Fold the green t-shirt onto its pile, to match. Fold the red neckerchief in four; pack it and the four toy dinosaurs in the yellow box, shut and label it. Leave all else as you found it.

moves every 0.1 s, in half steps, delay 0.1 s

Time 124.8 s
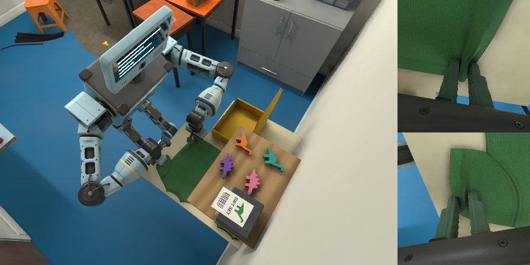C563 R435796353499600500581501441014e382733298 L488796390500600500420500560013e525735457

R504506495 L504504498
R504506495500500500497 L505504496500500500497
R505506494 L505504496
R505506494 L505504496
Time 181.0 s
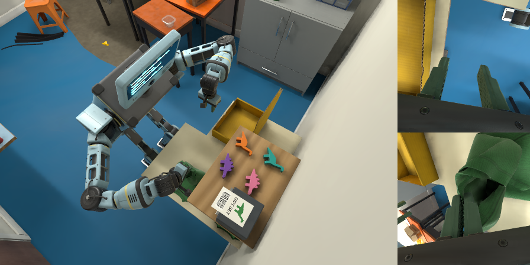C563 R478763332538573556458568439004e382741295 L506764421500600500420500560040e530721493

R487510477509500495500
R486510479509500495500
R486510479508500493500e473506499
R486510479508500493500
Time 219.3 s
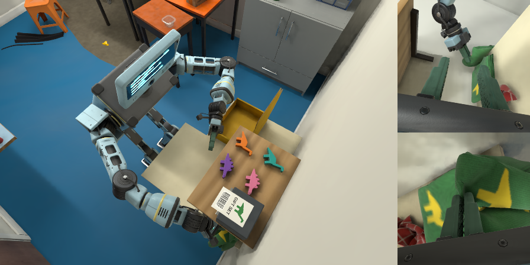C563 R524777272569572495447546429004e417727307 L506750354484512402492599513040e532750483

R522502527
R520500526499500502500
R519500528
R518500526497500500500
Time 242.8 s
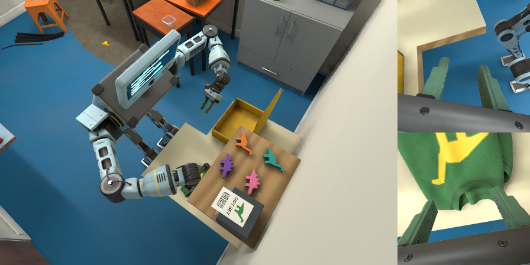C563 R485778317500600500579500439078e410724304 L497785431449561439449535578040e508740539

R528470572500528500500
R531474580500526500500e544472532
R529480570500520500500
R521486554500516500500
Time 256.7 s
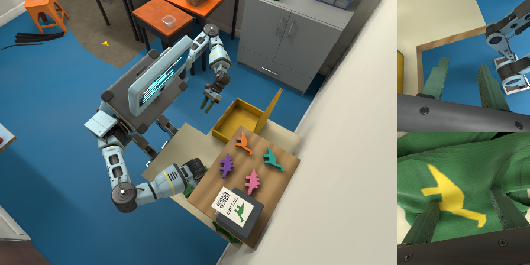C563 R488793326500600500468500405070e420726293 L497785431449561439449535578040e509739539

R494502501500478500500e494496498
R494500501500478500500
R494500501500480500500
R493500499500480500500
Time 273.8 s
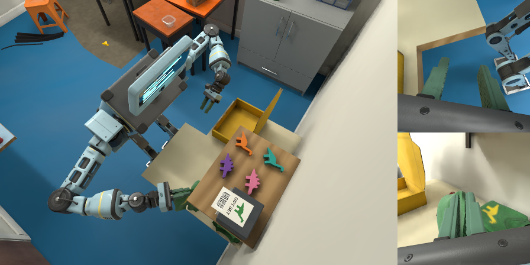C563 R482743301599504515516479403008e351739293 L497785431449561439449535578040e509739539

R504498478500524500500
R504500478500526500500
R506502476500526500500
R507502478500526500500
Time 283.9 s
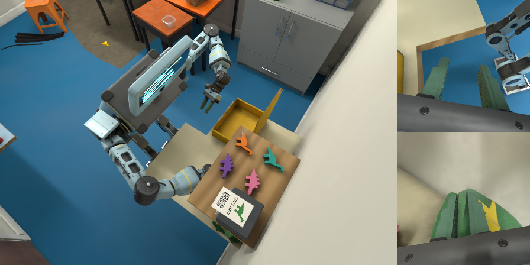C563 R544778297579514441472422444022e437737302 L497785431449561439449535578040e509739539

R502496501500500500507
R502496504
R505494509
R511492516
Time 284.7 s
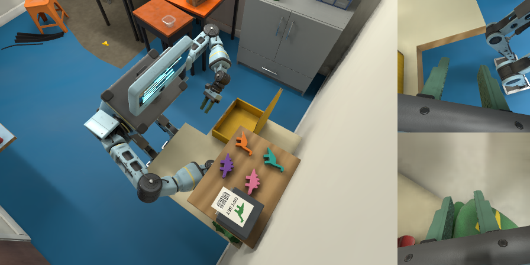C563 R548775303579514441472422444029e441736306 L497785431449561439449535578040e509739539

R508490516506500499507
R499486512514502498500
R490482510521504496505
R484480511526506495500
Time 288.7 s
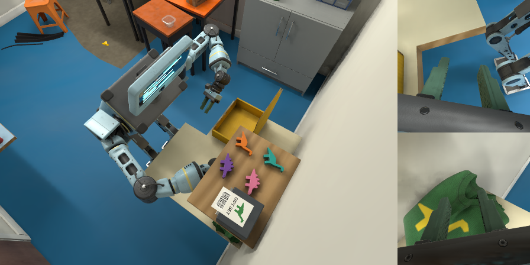C563 R520768281514558419401507488037e439737304 L497785431449561439449535578040e509739539

R505510486514528495500
R506510489514526495494
R505510491515526494500
R501510493512524494500
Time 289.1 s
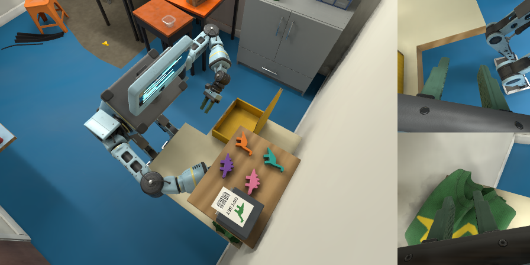C563 R521770279500566425401511510026e445738310 L497785431449561439449535578040e509739539

R498512496511518496500
R498514499507512498500
R500514497
R500516497500500500503
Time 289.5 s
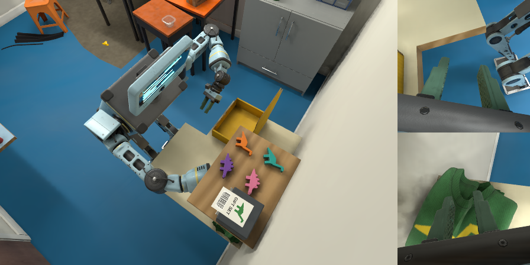C563 R521773278494570429403512520026e448739313 L497785431449561439449535578040e509739539

R500518497
R500522497498500499497
R498524499
R498524499500500500500
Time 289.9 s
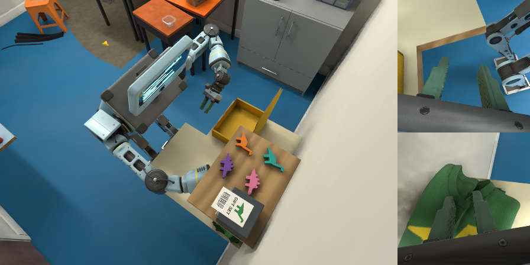C563 R521778278494569428403513520024e447742312 L497785431449561439449535578040e509739539

R501526498
R500526500
R500520500
R500512500
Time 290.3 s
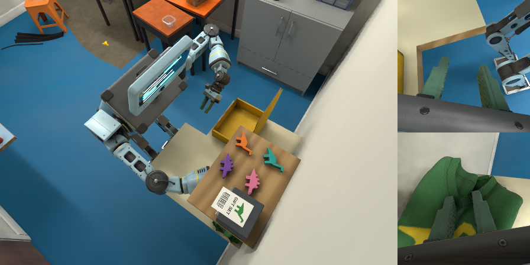C563 R521782277494569428403512520024e447744313 L497785431449561439449535578040e509739539

R500508500
hold
hold
R501506498502500501505
R504506498502500501510
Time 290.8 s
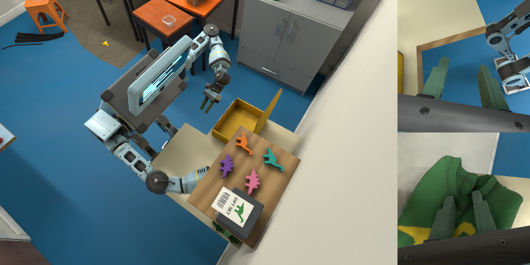C563 R521782277494569428403512520028e447744313 L497785431449561439449535578040e509739539

R505506496
R507506498500500500506
R507506498
R505506496501500498505
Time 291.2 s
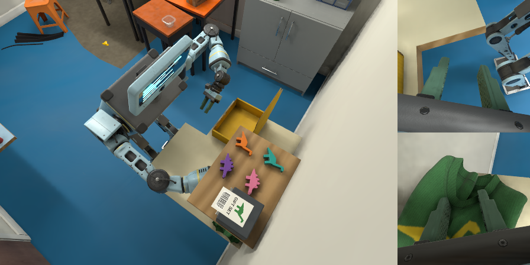C563 R522782277494569428403512520039e449744314 L497785431449561439449535578040e509739539

R507506498
R505506496502500501506
R507506498
R507506498500500500506
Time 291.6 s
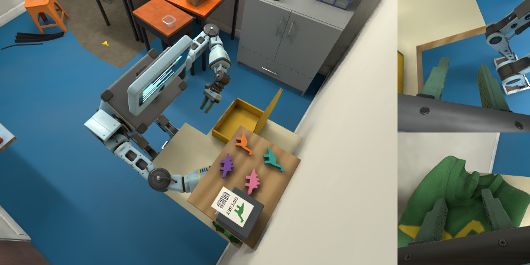C563 R523782277494569428403512520049e450744316 L497785431449561439449535578040e509739539

R506506495
R505508496501500498505
R505508496
R505508496501500498506
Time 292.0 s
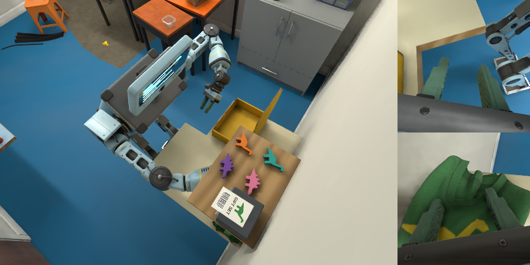C563 R524782276494569428403512520059e451744317 L497785431449561439449535578040e509739539

R508508496
R506508495
hold
R504508498501498498497
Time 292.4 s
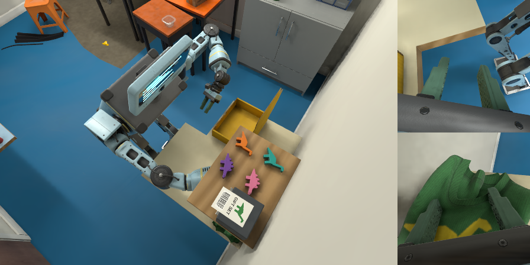C563 R525782276493569428403512520064e452744318 L497785431449561439449535578040e509739539

R504508498501498498509
hold
R501508498
hold
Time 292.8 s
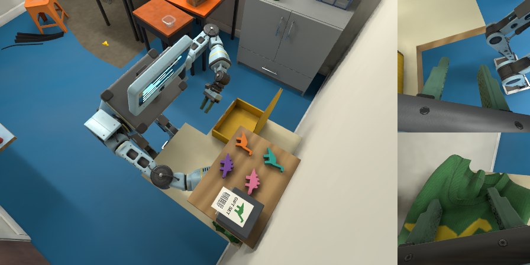C563 R525782276494569428403512520064e452744318 L497785431449561439449535578040e509739539

hold
R503494500
R503480500
R503468502
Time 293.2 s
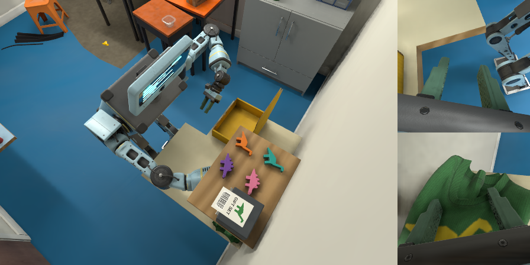C563 R526780276494570428403512520064e452743318 L497785431449561439449535578040e509739539

R499462502500500500490
R492470497500500503500
R483484489502498507477
R469496478503496512500e480488474
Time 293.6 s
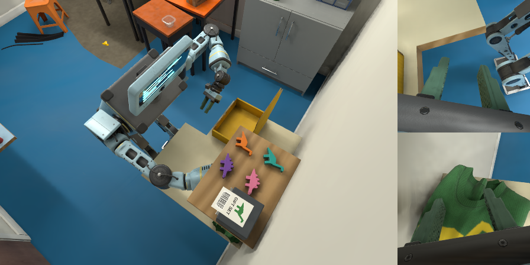C563 R524774275493570429402510519040e451740317 L497785431449561439449535578040e509739539

R459500471505496514494
R470502477503498510500
R489502491
R500506500
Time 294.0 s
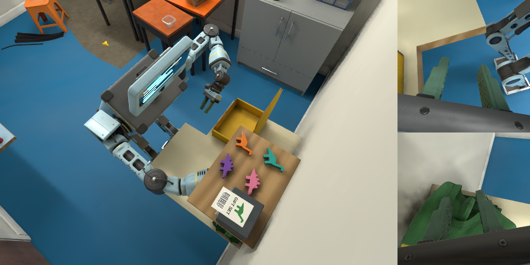C563 R518774271490571430402503517034e447738312 L497785431449561439449535578040e509739539

R498510499
R498514499
R498516499
R500518500
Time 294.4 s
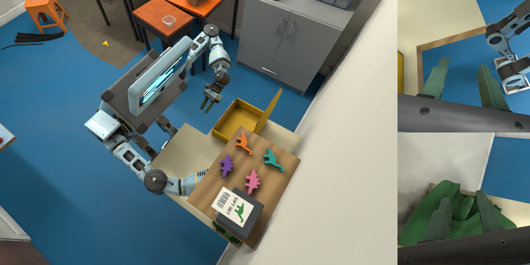C563 R518778271489571430402502517034e447740312 L497785431449561439449535578040e509739539

R500520500
R500522500
R500524500
R500520500
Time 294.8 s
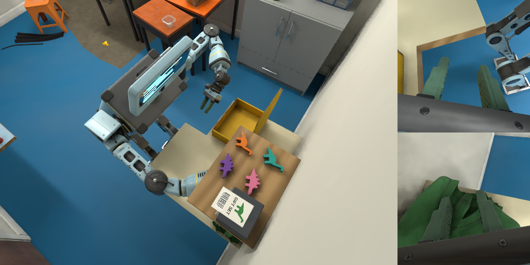C563 R518782271489570430402503517034e447742312 L497785431449561439449535578040e509739539

R500516500
R500510500
hold
hold
R503504500502500501504
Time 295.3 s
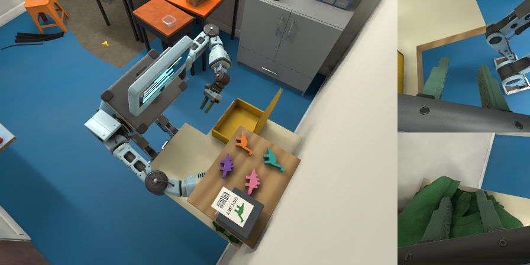C563 R518783271490570430402503517034e447743312 L497785431449561439449535578040e509739539

R503502500502500501508
R504502501
R506502499500500500505
R506502499
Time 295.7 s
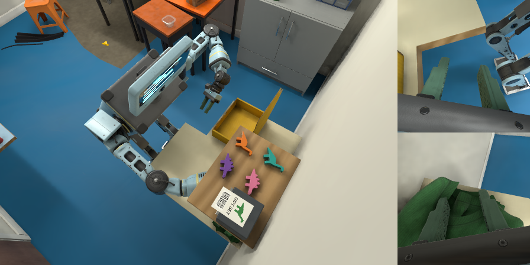C563 R519783271489570430402503518046e448743313 L497785431449561439449535578040e509739539

R506502499502500501504
R506502499
R506500499
hold
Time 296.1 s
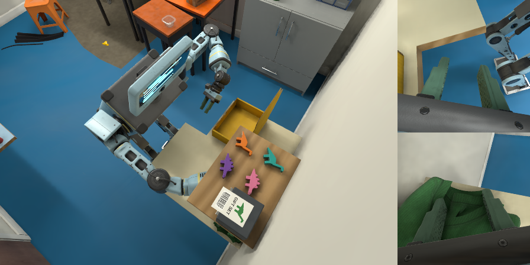C563 R520784270489571430402502518050e449743314 L497785431449561439449535578040e509739539

hold
hold
R503502500500500500504
R503502500500500500508
R503500500
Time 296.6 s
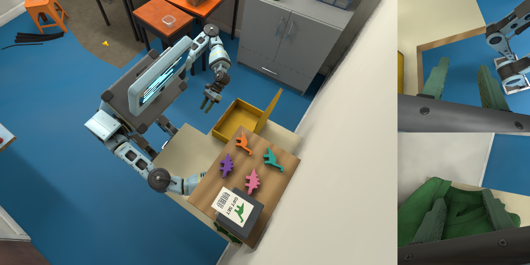C563 R520784270489571430402502518058e450743315 L497785431449561439449535578040e509739539

R504500498500500500504
R506500499
R506502499500500500504
hold
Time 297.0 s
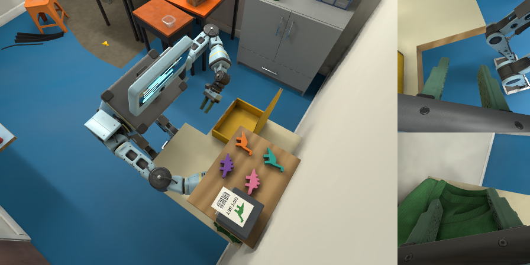C563 R521783270489571430402502518066e451743316 L497785431449561439449535578040e509739539

R503500500
hold
hold
hold
R501490498
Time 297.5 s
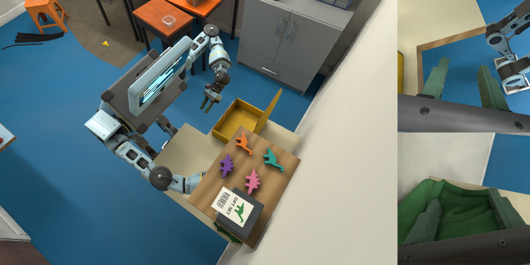C563 R521783270489571430402502518066e451743317 L497785431449561439449535578040e509739539

R500478500
R500464503
R500458503500500500504
R502462504498496499500
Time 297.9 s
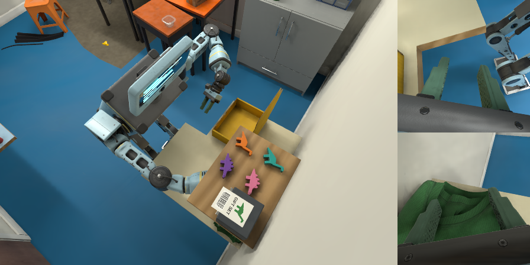C563 R522778270489571430402502518066e451740316 L497785431449561439449535578040e509739539

R502472504497490500500
R502478504494480501500
R502484507493474499500
R501488511493472499500
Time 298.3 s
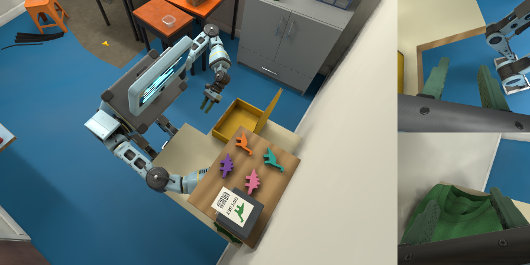C563 R522772272497568427400503507070e446738311 L497785431449561439449535578040e509739539

R500488513493472499504
R499488514493472499500e462492468
R498490519493470499505e463490469
R498492522492470501500
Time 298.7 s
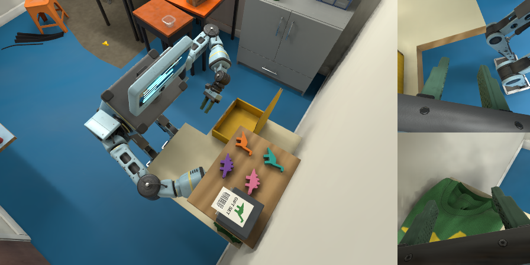C563 R522769275513564425401503485077e438737303 L497785431449561439449535578040e509739539

R498494522492472501500
R498490522493472499500
R497490523493472499505
R499492524493472499500
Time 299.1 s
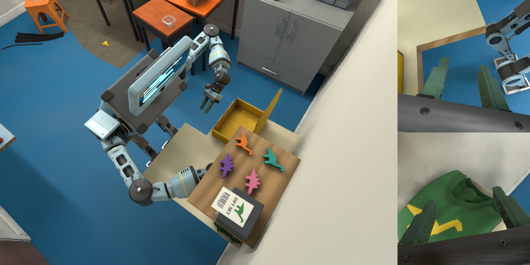C563 R522768280530560426407501463082e431736298 L497785431449561439449535578040e509739539

R502492527494470498505
R504492528495470496500
R502492530497470498506
R504494534497470498500
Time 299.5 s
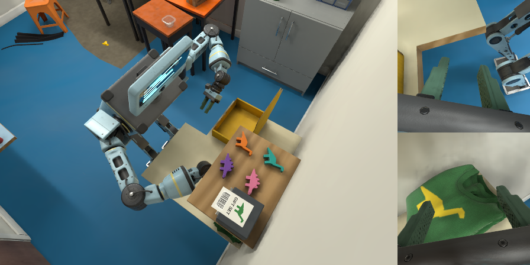C563 R522766286547556432417500444092e424736295 L497785431449561439449535578040e509739539

R506492535497470498505
R506492538498470499500
R506492538498472499500
R504496534497478498500
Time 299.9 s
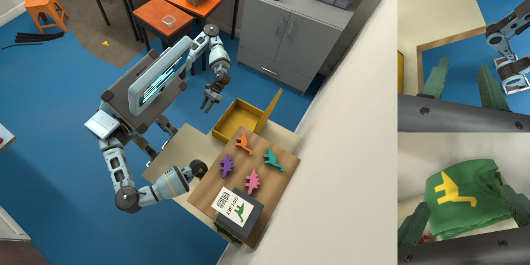C563 R523764294562554443432500426098e419736292 L497785431449561439449535578040e509739539

R503498525498484499500
R503500512500490500500
R502498504500496500505
hold
